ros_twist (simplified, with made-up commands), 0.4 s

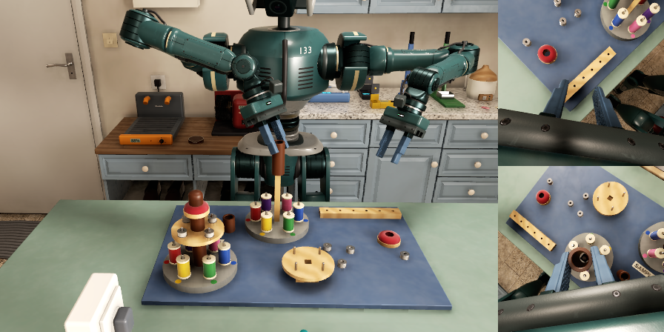R 445 -25 239, 32 39 -86, 77 -64 0, 31. L 384 264 190, 27 -38 -88, -82 -57 0, 38. Base. Camera 1435 -65 643, -91 -3 -42, -3 100 -1

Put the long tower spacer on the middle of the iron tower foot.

right_twist: {linear: {x: 0.001, y: 0.000, z: -0.189}, angular: {x: 0.00, y: 0.00, z: 0.00}}
right_gripper: {position: 0.000}
left_twist: {linear: {x: 0.000, y: 0.000, z: 0.000}, angular: {x: 0.00, y: 0.00, z: 0.00}}
left_gripper: {position: 0.038}
cmd_vel: {linear: {x: 0.000, y: 0.000}, angular: {z: 0.000}}
